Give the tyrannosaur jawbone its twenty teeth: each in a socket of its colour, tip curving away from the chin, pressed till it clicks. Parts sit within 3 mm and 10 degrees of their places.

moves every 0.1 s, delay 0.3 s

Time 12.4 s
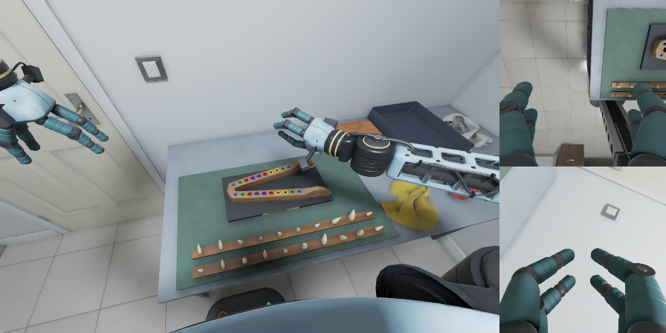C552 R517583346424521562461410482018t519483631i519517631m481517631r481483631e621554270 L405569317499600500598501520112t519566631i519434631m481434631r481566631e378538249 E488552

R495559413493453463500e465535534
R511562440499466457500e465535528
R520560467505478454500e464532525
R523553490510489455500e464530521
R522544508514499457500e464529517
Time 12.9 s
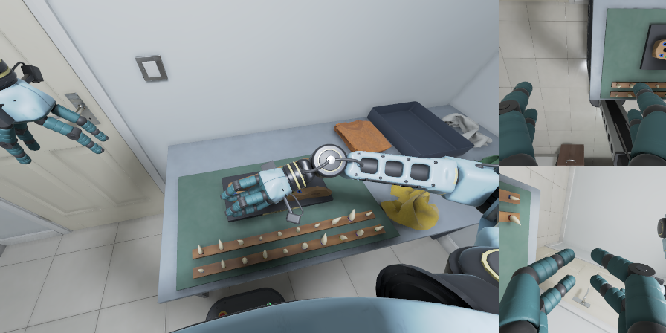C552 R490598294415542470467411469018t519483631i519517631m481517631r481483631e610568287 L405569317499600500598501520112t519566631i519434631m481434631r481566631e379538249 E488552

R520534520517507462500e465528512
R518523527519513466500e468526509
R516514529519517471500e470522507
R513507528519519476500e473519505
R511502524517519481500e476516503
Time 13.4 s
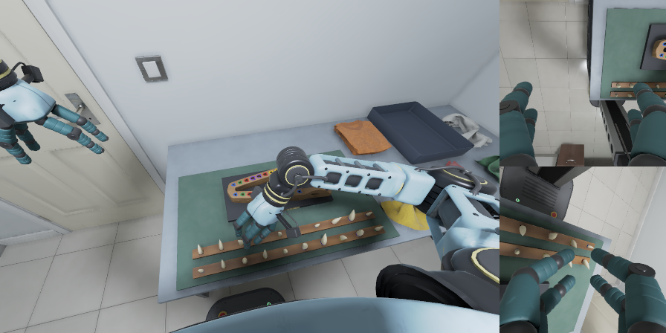C552 R500621289463587468427451453018t519483631i519517631m481517631r481483631e596581294 L405569317499600500598501520112t519566631i519434631m481434631r481566631e379538249 E488552

R509499520515517486500e480513502
R508497516512514489500e484510502
R506497511509511492500e488507502
R504498507506507495500e492505501
hold
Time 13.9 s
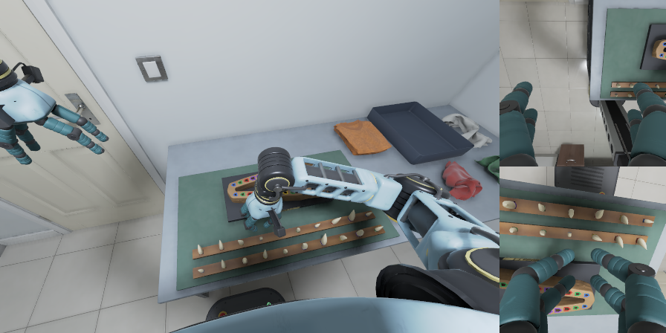C552 R506625301491600498405491469018t519483631i519517631m481517631r481483631e585589296 L405569317499600500598501520112t519566631i519434631m481434631r481566631e379538249 E488552

R502499500501501499500
R501499499
hold
hold
hold
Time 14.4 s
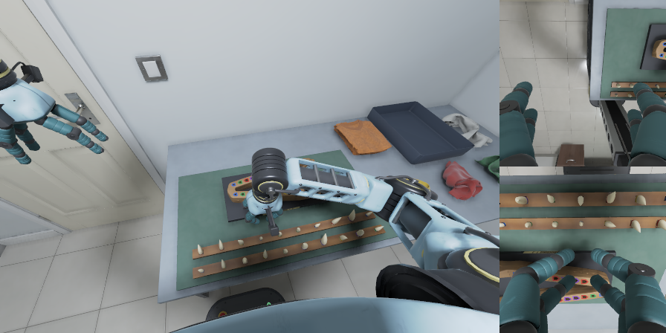C552 R508625305499600507402500479018t519483631i519517631m481517631r481483631e582591296 L405569317500600500598500520112t519566631i519434631m481434631r481566631e379538249 E488552

hold
R501500499
R502500499
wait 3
R501506499
R502515500
R502531500
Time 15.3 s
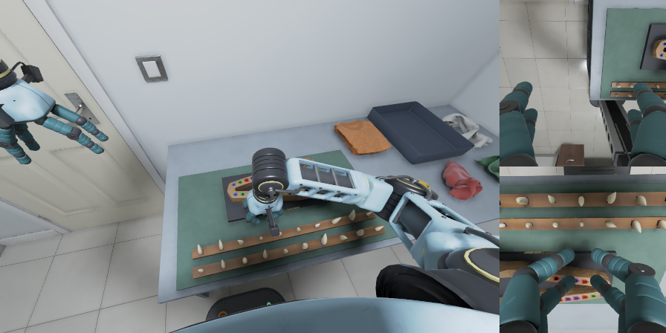C552 R508625305499600507402500479018t519483631i519517631m481517631r481483631e582591296 L405569317500600500598500520112t519566631i519434631m481434631r481566631e379538249 E488552

R503544500
R503554499
R502555499
R501545498
R501531498
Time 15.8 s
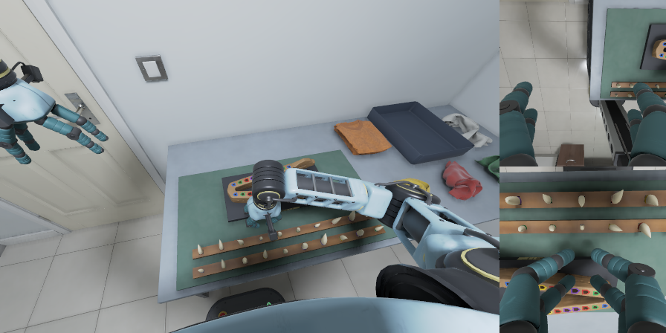C552 R509636305499600506402500479018t519483631i519517631m481517631r481483631e584593294 L405569317500600500598500520112t519566631i519434631m481434631r481566631e379538249 E488552

R501516499
hold
hold
R501500499
hold
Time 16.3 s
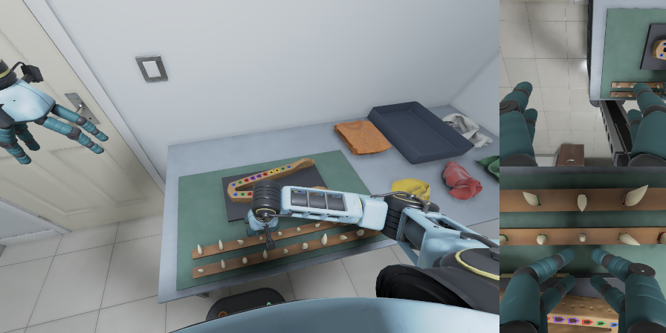C552 R509652305499600507402500479018t519483631i519517631m481517631r481483631e585597289 L405569317500600500598500520112t519566631i519434631m481434631r481566631e379538249 E488552

R501502499
R500514499
R500527499500498500500t500501500i500498500m500498500r500502500
R500532499t500504499i500493498m500493498r500507498
R501529499t500501500i500499500m500499500r500501500
R501521499
R501513499t500504501i500496501m500496501r500504501
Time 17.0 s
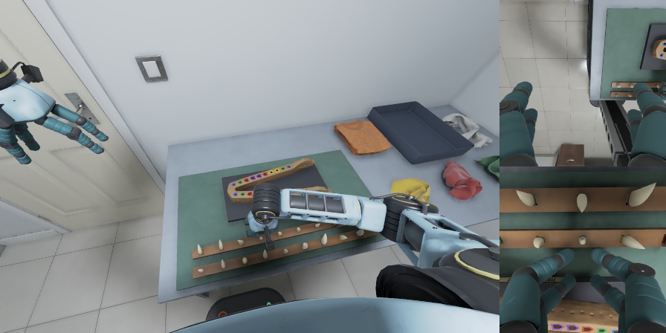C552 R509655305499600507402500479018t519483631i519517631m481517631r481483631e585598288 L405569317500600500598500520112t519566631i519434631m481434631r481566631e379538249 E488552

R501506499
Rt500505500i500495500m500495500r500505500
Rt500506500i500494500m500494500r500506500
Rt500501499i500499499m500494499r500506499
Rt500503499i500495498m500497499r500503499
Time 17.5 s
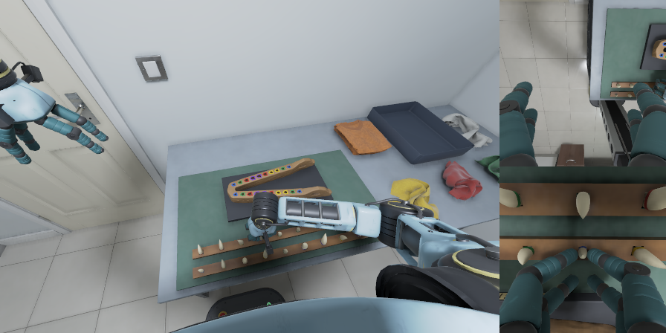C552 R509665305499600507403500477008t519488632i519512632m481512631r481488631e584600286 L405569317500600500598500520112t519566631i519434631m481434631r481566631e379538249 E488552

Rt500507497i500489495m500493496r500507496
Rt500511495i500483492m500488493r500512493
R500498499t500512494i500481491m500486492r500514492
R501488499
R501476501501499500500t500511495
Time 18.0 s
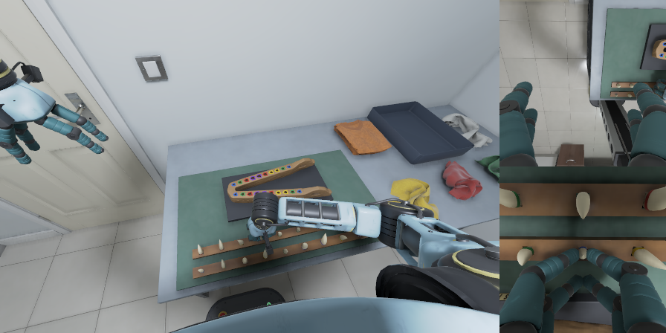C552 R509665305499600507403500477005t519490632i519511632m481507631r481493631e584600286 L405569317500600500598500520112t519566631i519434631m481434631r481566631e379538249 E488552

R504460509501494500500
R508451520500487500500e510477518
R516454539500474500500
R523464556500463500500
R528479568500455500500
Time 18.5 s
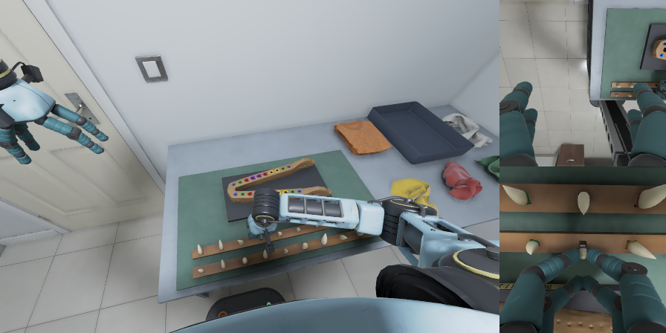C552 R509658306498600507403500475004t519491631i519510631m481505630r481494630e585598288 L405569317500600500598500520112t519566631i519434631m481434631r481566631e379538249 E488552

R530490572500452500500
R532496572500450500500
R533498572500449500500
R534499572501449500500
R534500570501450500500
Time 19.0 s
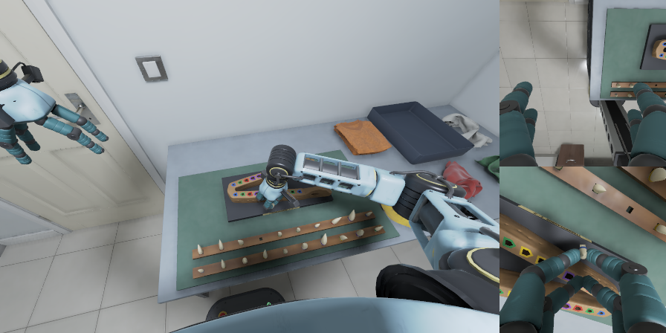C552 R517645326495600505424500435004t519491631i519510631m481505630r481494630e591585295 L405569317500600500598501520112t519566631i519434631m481434631r481566631e379538249 E488552

R532501563501455500500
R528503553501461500500
R519506536502473500500
R511509519502485499500
R505508506
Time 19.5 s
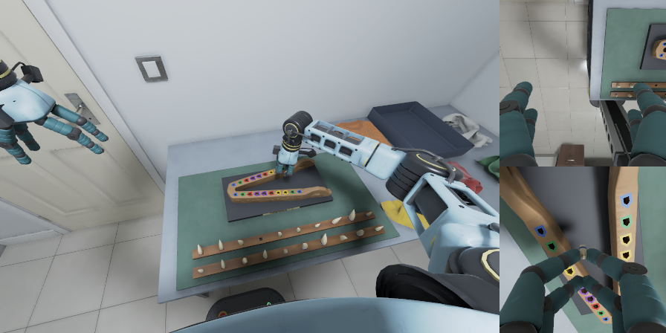C552 R532644360492600499496499400004t519491631i519510631m481505630r481494630e586578302 L405569317499600500598501520112t519566631i519434631m481434631r481566631e379538248 E488552

R502504501501498499500
hold
R500500499
hold
hold
